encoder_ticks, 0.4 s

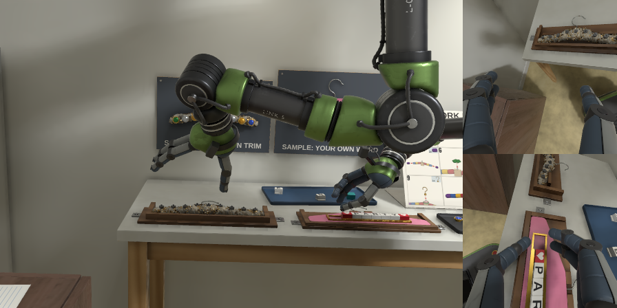R joints -2 -26 105 46 -88 5, 337 -66 66, 53 51 -68, 82 -51 26, 29, tips 0 -23 146, 12 22 147, -12 23 147. L joints 39 -14 118 36 -112 15, 415 338 169, 65 -2 -76, -45 -82 -36, 126, tips 0 75 145, 12 -74 147, -12 -74 147. Torso joints 773. Base. Camera -402 922 422, 75 -63 -20, -64 -77 4
2030,1750,3238,2573,1048,2107,29,0,-23,146,12,22,147,-12,23,147,2494,1886,3386,2461,778,2213,126,0,75,145,12,-74,147,-12,-74,147,773,0,0,2048

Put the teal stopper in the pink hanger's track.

2027,1694,3336,2531,1308,2418,29,0,-23,146,12,22,146,-12,23,147,2494,1886,3386,2461,778,2214,126,0,75,145,12,-74,147,-12,-74,147,773,0,0,2048
